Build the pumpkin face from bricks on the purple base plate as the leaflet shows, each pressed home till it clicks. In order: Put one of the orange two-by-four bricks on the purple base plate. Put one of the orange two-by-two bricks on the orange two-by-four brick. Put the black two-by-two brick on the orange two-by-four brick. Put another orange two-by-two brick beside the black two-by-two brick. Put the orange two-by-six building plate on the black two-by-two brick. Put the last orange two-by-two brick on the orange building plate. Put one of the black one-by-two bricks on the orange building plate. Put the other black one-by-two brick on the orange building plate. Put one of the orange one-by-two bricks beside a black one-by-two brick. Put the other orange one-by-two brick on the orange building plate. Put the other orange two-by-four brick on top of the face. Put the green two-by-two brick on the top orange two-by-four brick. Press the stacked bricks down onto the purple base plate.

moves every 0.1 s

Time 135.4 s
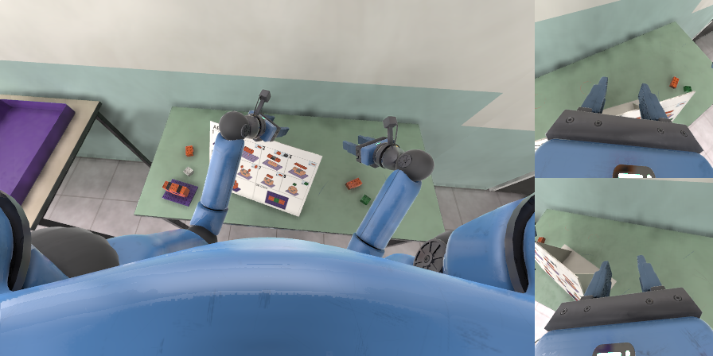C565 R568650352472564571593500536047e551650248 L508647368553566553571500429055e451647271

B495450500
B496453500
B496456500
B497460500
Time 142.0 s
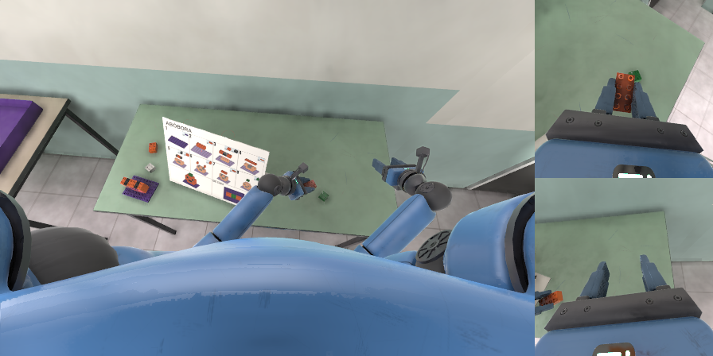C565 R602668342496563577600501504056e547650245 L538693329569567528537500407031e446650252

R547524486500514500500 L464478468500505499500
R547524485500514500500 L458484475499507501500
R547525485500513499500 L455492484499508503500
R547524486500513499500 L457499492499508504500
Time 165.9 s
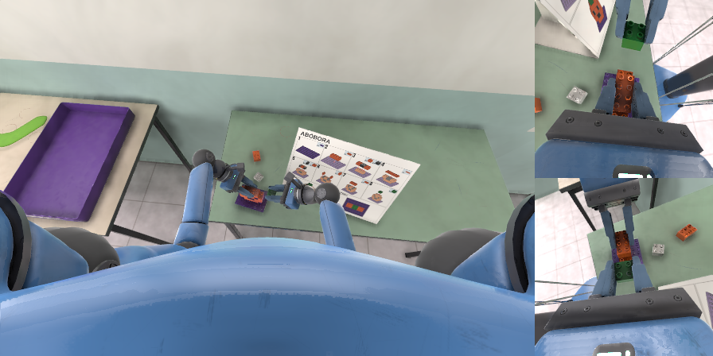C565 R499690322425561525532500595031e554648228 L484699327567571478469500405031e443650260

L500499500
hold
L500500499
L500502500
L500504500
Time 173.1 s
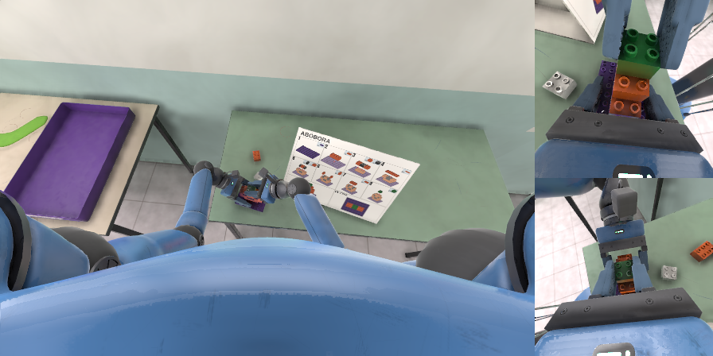C565 R479696329425562525531500595031e554650242 L482717328576559474468499405070e442648272

R501496501 L500507501
hold
R501500501
hold
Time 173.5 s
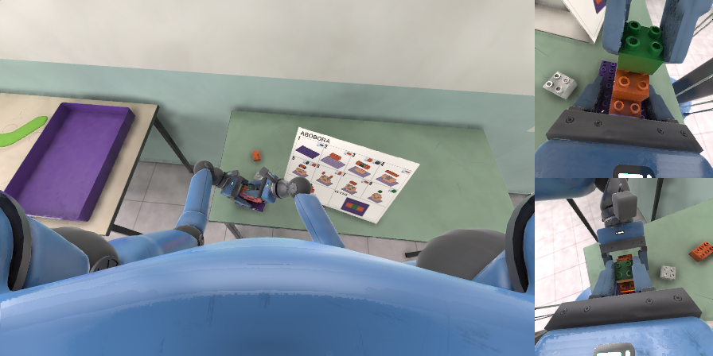C565 R479695329425562524531500595031e554650242 L482717328576559474468499405070e442648272

hold
hold
hold
R499501502
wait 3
R500499501 L500504501
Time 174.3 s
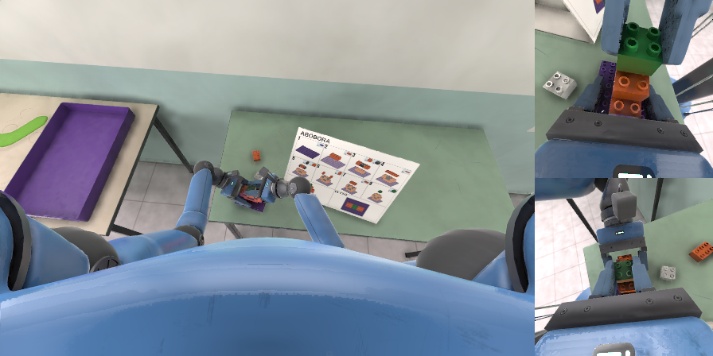C565 R479695329425562524531500595031e554650242 L482717328576559474468499405070e442648272

R500497502 L500500500
R499497502 L500496500
R499497501 L500494500501500500506
R499497499 L500495500
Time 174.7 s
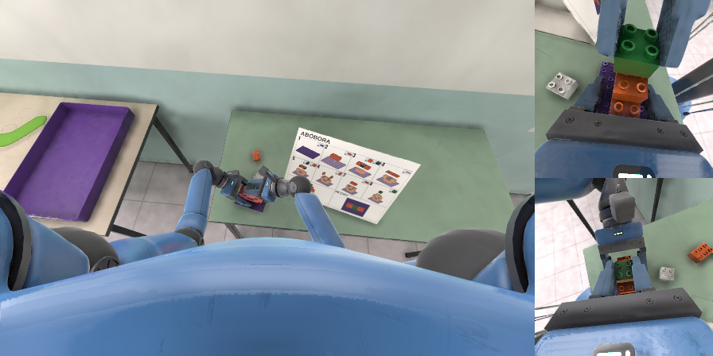C565 R479694329425562524531501595031e554650241 L482716327576560475469500405070e442648269

L500498499500500500500
hold
L500500500
hold
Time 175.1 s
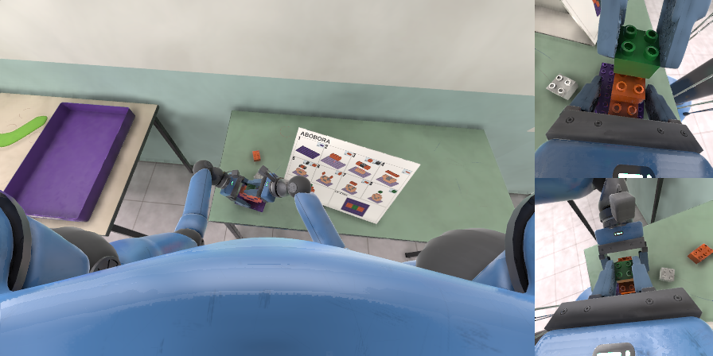C565 R479694329425562524531500595031e554650242 L482715327576560475469500405076e442648269

hold
hold
hold
hold
R501500499
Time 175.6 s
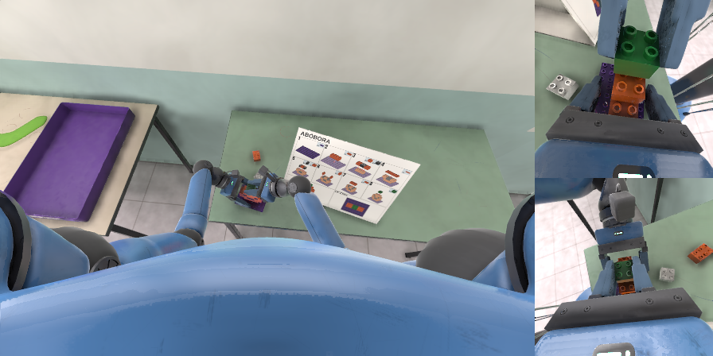C565 R479694329425562524531501595031e554650242 L482715327576560475469500405076e442648269

hold
R500500499
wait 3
R500501500501500501500
R500502500502500502500
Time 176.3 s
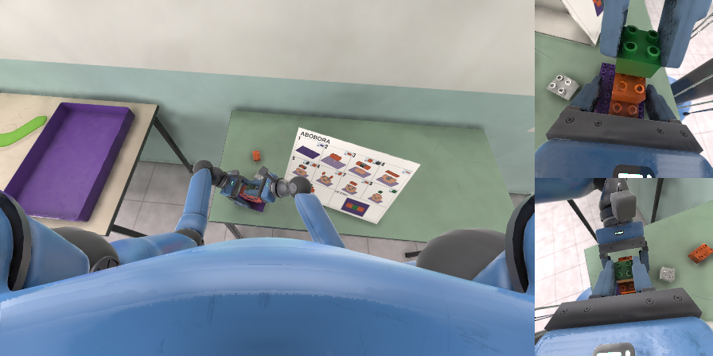C565 R479694329425561525531500595031e554650241 L482715327576560475469500405076e442648269

R500503500502500501500
R500503499
R500502499
R500502500
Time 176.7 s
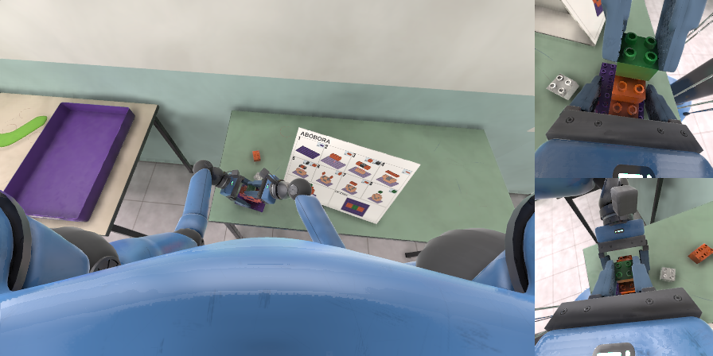C565 R479695328424560526531499595031e554650240 L482715327576560475469500405076e442648269

R500503501
R500503501
R499505500
R498507501499500499500
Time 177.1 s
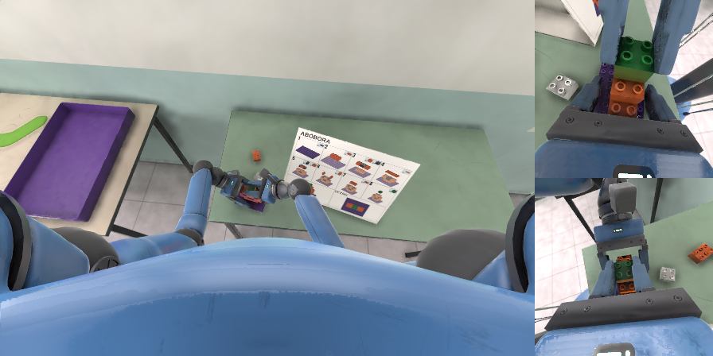C565 R479696329424560526531499595031e554650241 L482715327576560475469500405076e442648269

R497511502497500498500
R496515502497500497500
R497516500
R499515499
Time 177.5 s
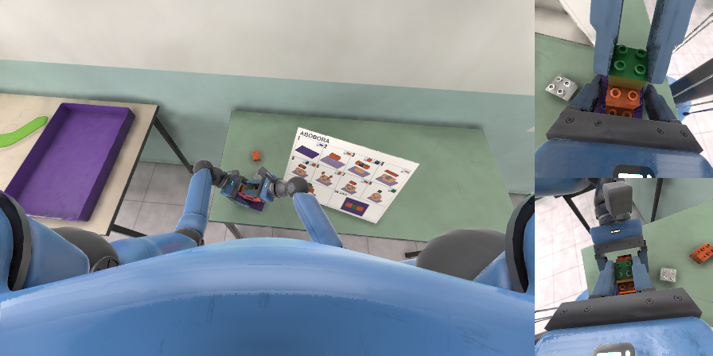C565 R477697331425561525531500595031e553650245 L482715328576560475469500405076e441648270

R501509499499500499500
R502503498
R502502498500500499500
hold
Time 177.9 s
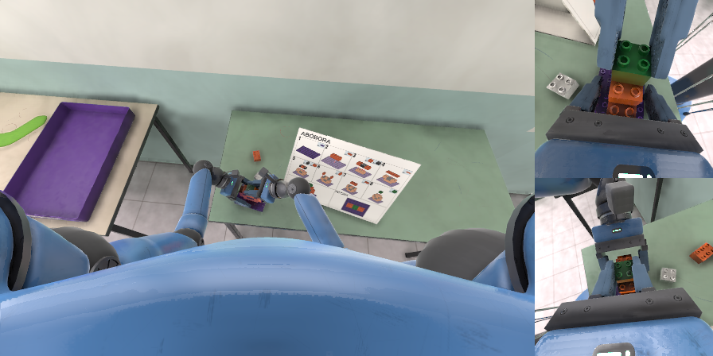C565 R479697329425561525532500595031e554650241 L482715327576560475469500405076e442648268

hold
hold
hold
R500502499499500499511
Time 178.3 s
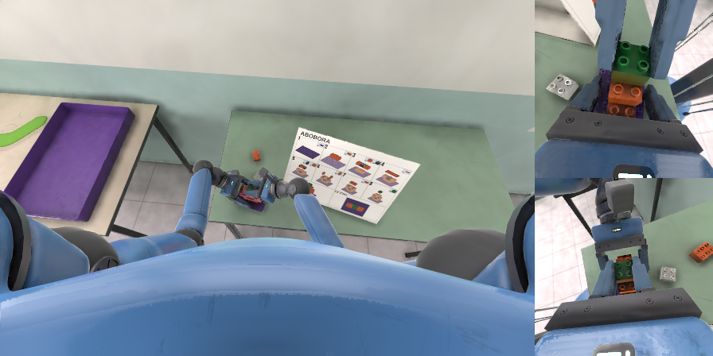C565 R478697330425561525532500595031e554650242 L482715327576560475469500405076e442648269

hold
hold
R500501500500500500500
hold
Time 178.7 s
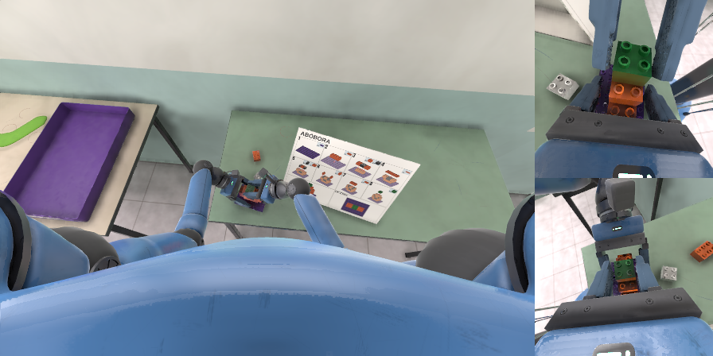C565 R478697329425561525532500595042e554650242 L482715327576560475469500405076e442648269

R500502500 L497500502
R501507500 L493501505
R501513500500500501500 L493503505
R501519500 L495505503
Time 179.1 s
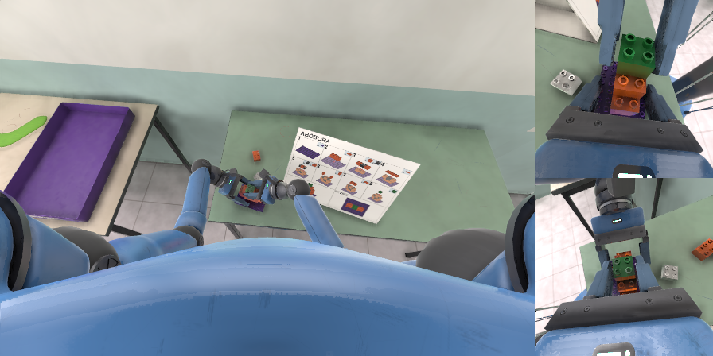C565 R479700329425561525532500595042e554650242 L480716329576560475469500405076e441648271

R502523500501500501500 L498506501
R502524500501500502500 L500505500
R502521500 L501505499
R501518500 L501506499500500501500
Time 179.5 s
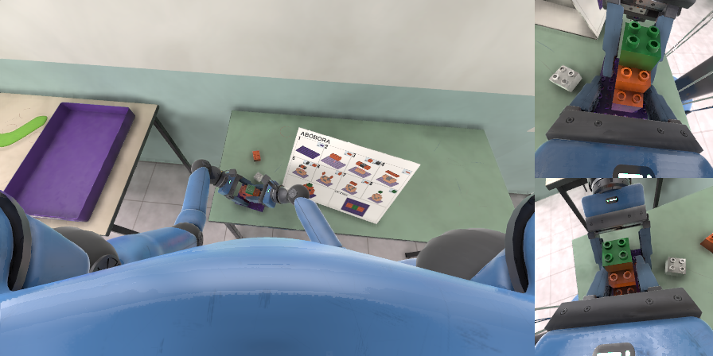C565 R479710329423559525532500595042e553650244 L479718329576560475469500405076e441647273

R501514500
R500511500
R500507501
hold
